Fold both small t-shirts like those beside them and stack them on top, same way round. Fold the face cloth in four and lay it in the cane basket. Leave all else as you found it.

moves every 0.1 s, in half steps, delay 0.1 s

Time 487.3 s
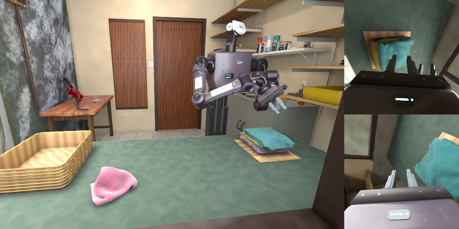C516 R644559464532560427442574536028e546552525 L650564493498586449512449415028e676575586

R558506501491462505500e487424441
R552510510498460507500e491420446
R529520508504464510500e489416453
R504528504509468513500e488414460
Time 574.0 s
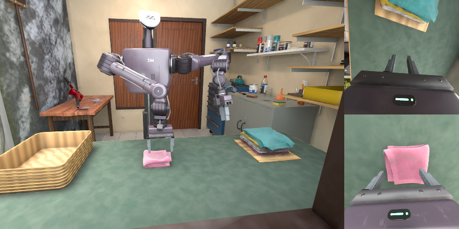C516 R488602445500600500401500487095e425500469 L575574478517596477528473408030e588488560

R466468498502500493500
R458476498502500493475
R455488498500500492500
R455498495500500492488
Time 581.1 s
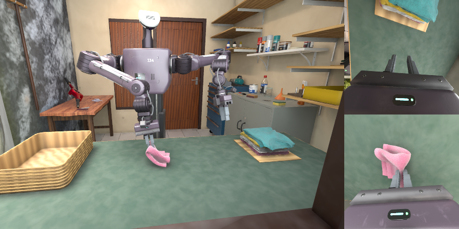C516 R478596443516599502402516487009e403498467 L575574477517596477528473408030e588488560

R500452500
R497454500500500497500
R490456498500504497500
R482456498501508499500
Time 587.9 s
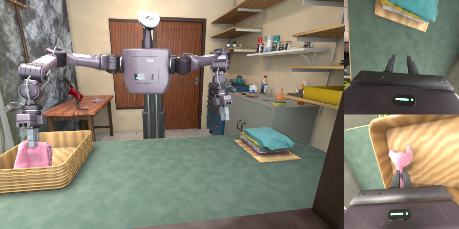C516 R364582411503597475487526596008e347493499 L575574477517596477528473408030e588489560

hold
hold
hold
hold
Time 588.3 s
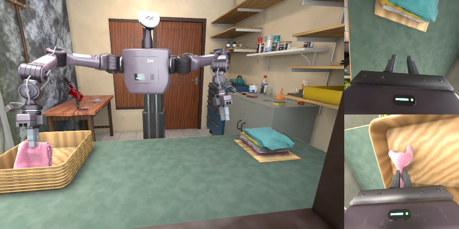C516 R364582411503597475487526596008e347493499 L575574477517596477528473408030e588489560

hold
hold
hold
hold
hold
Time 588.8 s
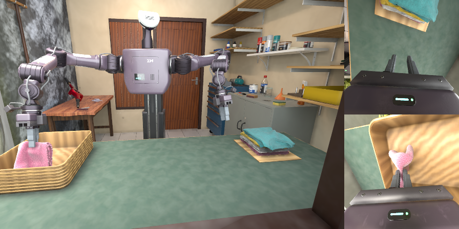C516 R364582411503597475487526596008e347493499 L575574477517596477528473408030e588489560

hold
hold
R500504503499502499500
R500508506496502498500
R500514508
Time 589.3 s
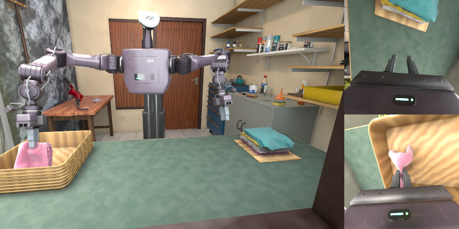C516 R364583411504596474487527596008e346493499 L575574477517596477528473408030e588489560

R499518511494502500500
R498522518493502498500
R496522522493500498500
R496520525493500498500
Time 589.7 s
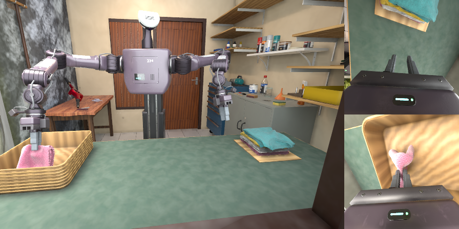C516 R364587414504595470487530594008e343496504 L575574477517596477528473408030e588489560

R497516530494502500500
R497514530494502500500
R497514530493500498500
R497516530
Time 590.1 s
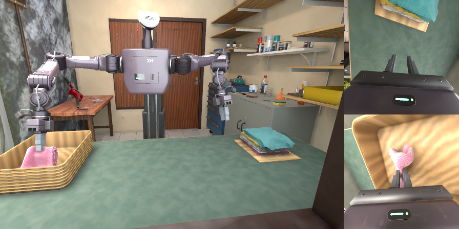C516 R363592421505594466488535593008e339498511 L575574477517596477528473408030e588489560

R496518528496500498500
R496520528494500500500e492502521
R496520528494500500500
R497518527493500498500
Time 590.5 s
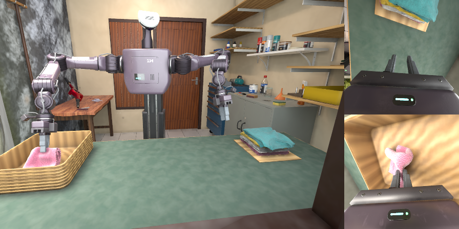C516 R362596427505593463488538592008e337499516 L575574477517596477528473408030e588489560

R497520527
R496522528496502498500
R496520525494502500500
R496520525493500498500
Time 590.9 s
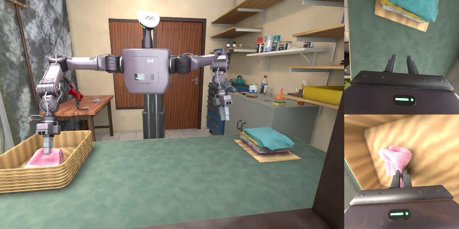C516 R361601432505591460488540591008e335501522 L575574477517596477528473408030e588489560

R497520527494500500500
R497520527494500500500
R497520527494500500500
R496518522494500500500
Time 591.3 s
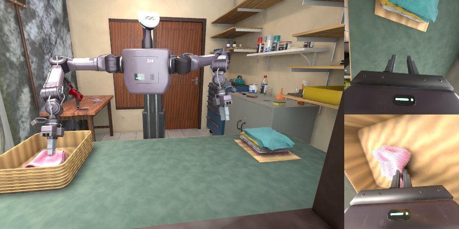C516 R361606438505590457488544589008e334503527 L575574477517596477528473408030e588489560

R499514520496500498500
R499510517496500498500
R498506513
hold
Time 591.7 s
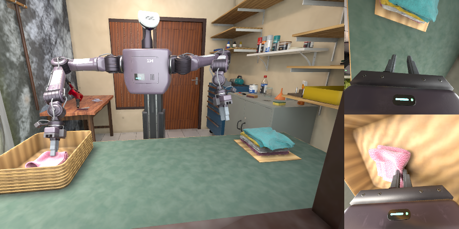C516 R360608441506589455488546588008e333503531 L575574477517596477528473408030e588489560

R500500503
hold
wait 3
R501500501
hold
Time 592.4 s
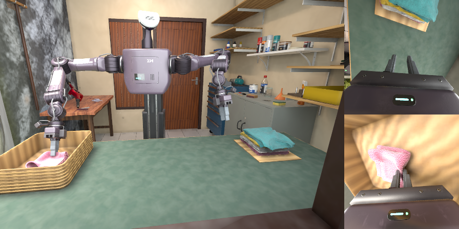C516 R360609441506589455488546588008e333503530 L575574478517596477528473408030e588489560

hold
R500498500
hold
R500498503500500500510
R498496504500500500508
R498496507500500500516
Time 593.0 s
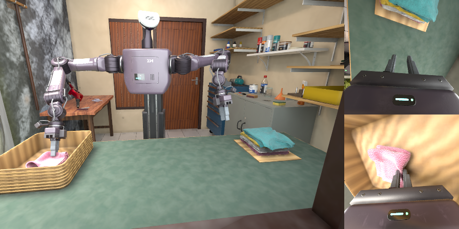C516 R360608441506589455488545588014e333503530 L575574477517596477528473408030e588489560

R498496510501500501500
R498498510503500500514
R500498508
R498498507503500500508
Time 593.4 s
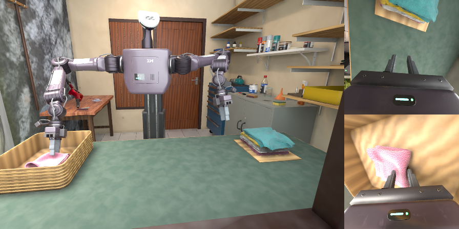C516 R360608443506590457488544589032e333503532 L575574478517596477528473408030e588489560

R500496508
R500496508
R500492508501500501500
R498484507504500502500
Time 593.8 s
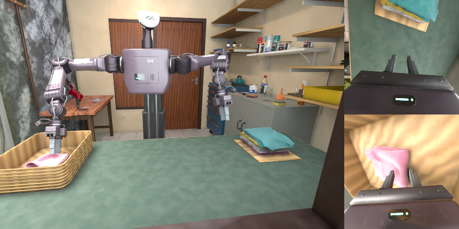C516 R360607444506591458488542590040e333503533 L575574477517596477528473408030e588489560

R498476510506500500500
R499468511506500500500
R501460510508500500500
R500454506510500502504
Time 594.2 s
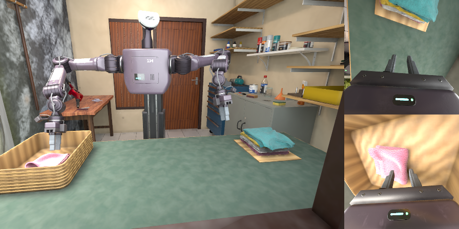C516 R359601446505593462488538592040e333502535 L575574478517596477528473408030e588489560

R500454503510500502500
R500454500508500500509
R500454497507500502500
R501454499507500502513
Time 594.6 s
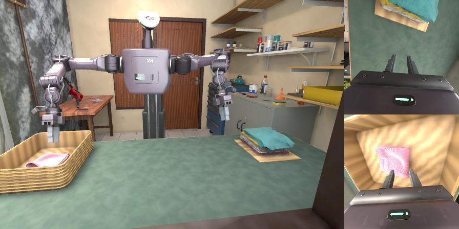C516 R359590446504595469487532594047e333500534 L575574477517596477528473408030e588489560

R501452499507500502500
R500452497506500500505
R502454496506500500500
R504454496507500502505
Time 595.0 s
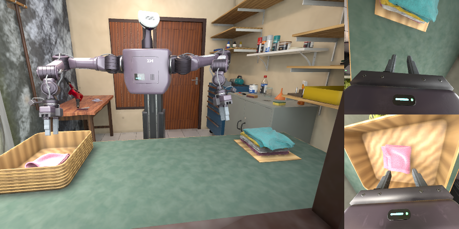C516 R360580445504596473487527595058e333498532 L575574478517596477528473408030e588489560

R503454497507500502500
R504454496506500500504
R504458496506500500500
R504464499
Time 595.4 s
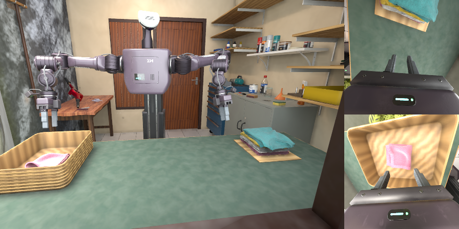C516 R361569444503597478487522597067e334496528 L575574477517596477528473408030e588489560

R504472499503500500500
R503480500
R500490500
R499498501500500500503
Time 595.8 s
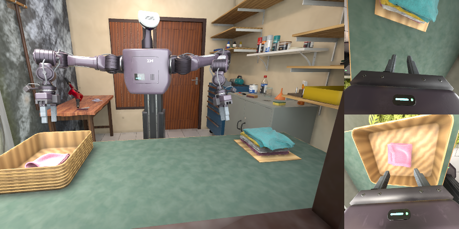C516 R361566443503598479487521597067e334495527 L575574477517596477528473408030e588489560

hold
hold
hold
R501498501
hold
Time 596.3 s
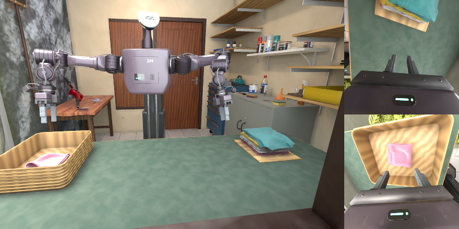C516 R361566443503598479487521597070e334495526 L575574477517596477528473408030e588489560

hold
hold
R496504498503502500500
R490508492503502500495
R485514487506504500500
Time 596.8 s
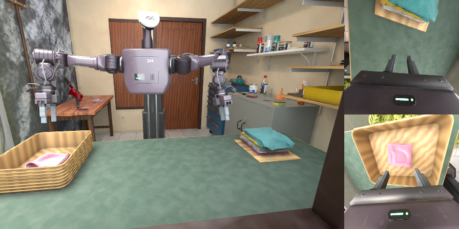C516 R360567442503598480488520597070e335494525 L575574478517596477528473408030e588489560

R482520484507506499491
R481528479508506500500
R477532478508506500497
R478534476508508500500
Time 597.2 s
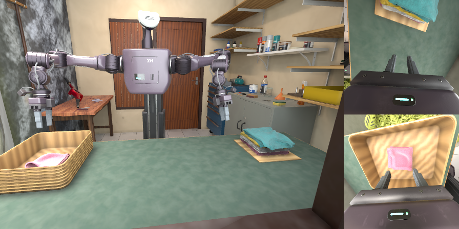C516 R356572438502599486492514599058e337494517 L575574477517596477528473408030e588489560

R480536478507508502500
R480538481507506502500
R481538482507504502500e520504457
R484542485506504500500e522504459
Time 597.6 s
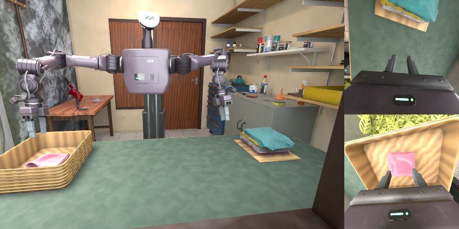C516 R352581433501600492497508600058e341495508 L575574477517596477528473408030e588489560

R487542485506504500497
R489544488506504500500
R489544491506502500500
R490546492504502502500
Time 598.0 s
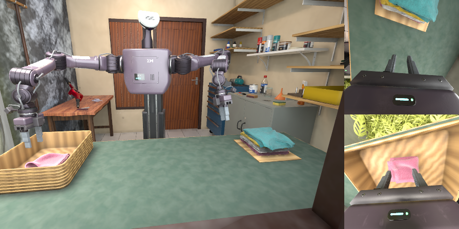C516 R349591429501600497500503600058e345498500 L575574477517596477528473408030e588489560

R493546493504502502500
R494548497
R497548500
R499542501500500500500
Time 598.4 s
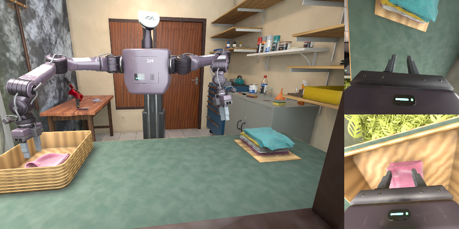C516 R347602428500600500500500600055e349503496 L575574477517596477528473408030e588489560

R500536503
R500528503
R501518501
R501508501
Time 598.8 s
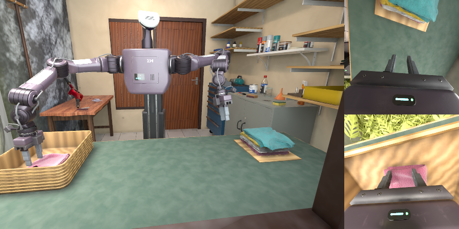C516 R347609428500600500500500600055e350507494 L575574477517596477528473408030e588489560

hold
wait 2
R499500501
R500502503
R500502503
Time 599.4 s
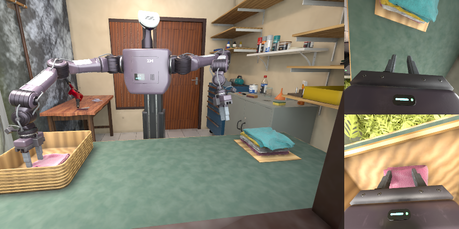C516 R347610428500600500500500600055e350507494 L575574477517596477528473408030e588489560

R500502503
hold
R500502503
R500502503
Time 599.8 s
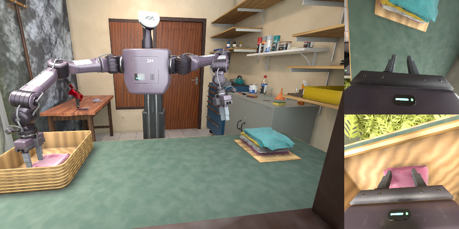C516 R347610428500600500500500600055e350507494 L575574477517596477528473408030e588489560

R500504503
hold
hold
R500502503
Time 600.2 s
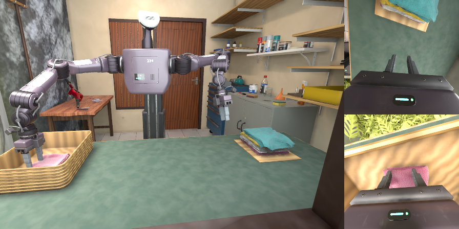C516 R347611428500600500500500600055e350507494 L575574478517596477528473408030e588489560

hold
R500504503
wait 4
R500494503
R501484501
R500470500
R500456500
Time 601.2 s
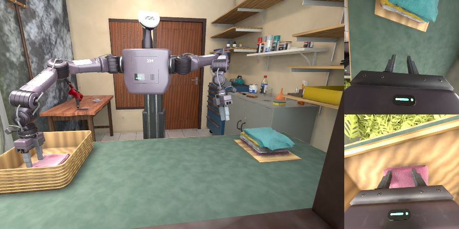C516 R347608428500600500500500600055e350506495 L575574477517596477528473408030e588489560

R500444503
R500440503500500500504 L500498503500500500505
R501438504499500501500
R507440507497498500510 L500500503500500500515
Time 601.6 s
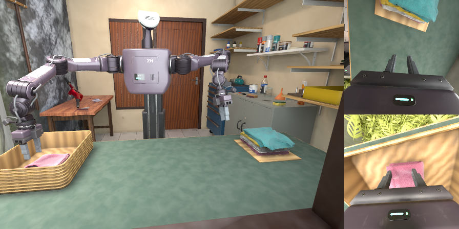C516 R347597428500600500500500600055e347501498 L575574478517596477528473408030e588489560

R509440513494498500500 L500500503
R511442517493498498517 L500498503500500500514
R512442519493496498500e483468532 L500498503
R515444522493496498507e484466533 L500500503500500500511
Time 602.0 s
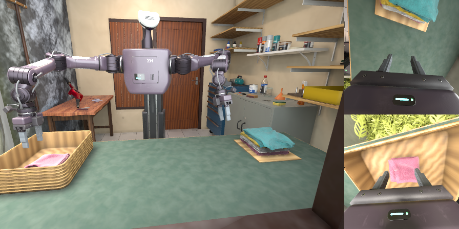C516 R350582431500600495498505600073e342495506 L575574478517596478528473408057e588489560

R517446525492496500500e483480537 L501500501
R519450526493496501507e483488540 L501500501500500500510
R521452529493496501500e487482536
R524454532493498501507e488480538 L499498501500500500511
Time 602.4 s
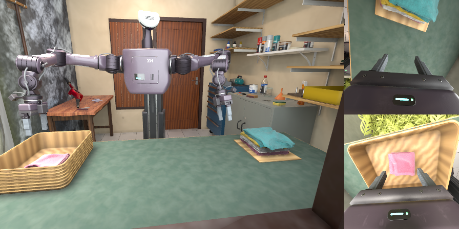C516 R354571436500599489495511599087e338491515 L575574478517596478528474408078e588489560

R528456534493498504500e488492535
R528460537493496504508e490498534 L500500503499500499510
R529464538494496505500e491492532
R529468538494496505505e494492527 L500498503500500500507
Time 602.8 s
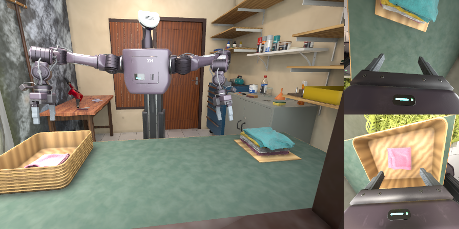C516 R359563443498599483493517598102e336489524 L575574478518596477528473408099e588489560

R529472535496496504500
R527478532496498504503 L500500500500500500504
R520486525497498503500
R513490518499498501500e500492508
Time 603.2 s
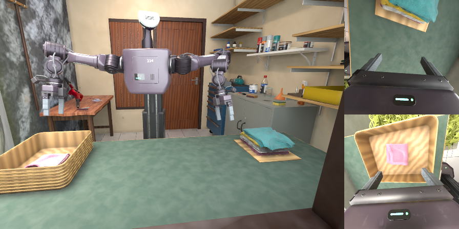C516 R366558450495598479490520597110e334489528 L575574477517596478528473408110e588489559

R505494509499500501500 L500498503
R501498504
hold
hold
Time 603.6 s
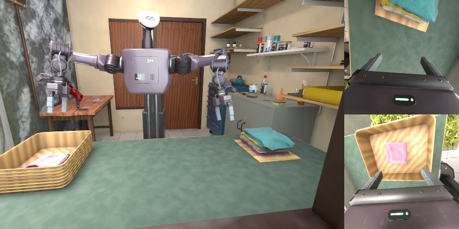C516 R367557451494597478489521597110e335488529 L575574478518596478528473408110e588489560

hold
hold
R500498503
hold
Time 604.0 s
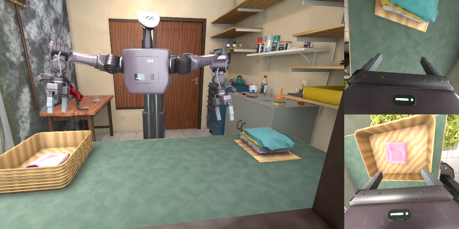C516 R367557451494597479490521597110e335488529 L575574477518596478528473408110e588489560

hold
hold
